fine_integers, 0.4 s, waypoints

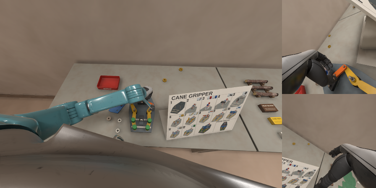R 426 -363 1297, 0 0 -100, 100 0 0, 96, tips 15 -12 123, 21 106 124, 4 106 125. L 419 66 881, -1 0 -100, -98 20 1, 28, tips 15 -26 124, 24 -68 125, 7 -68 126. Base. Head 15 57. Camera 112 18 1426, 52 14 -84, 26 -97 0
42617,-36310,129745,-22194,-22213,19,9600,1502,-1202,12308,2121,10562,12425,404,10632,12533,41942,6594,88053,19898,-24266,-69,2757,1504,-2556,12442,2387,-6816,12526,683,-6810,12554,0,0,0,2640,10009

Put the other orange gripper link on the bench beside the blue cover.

42592,-36257,129755,-22193,-22215,15,9600,1500,-1198,12309,2123,10560,12426,403,10630,12534,42163,5160,87515,19895,-24274,-16,2734,1515,-2528,12446,2385,-6823,12524,681,-6817,12550,3,0,-2,2621,10003
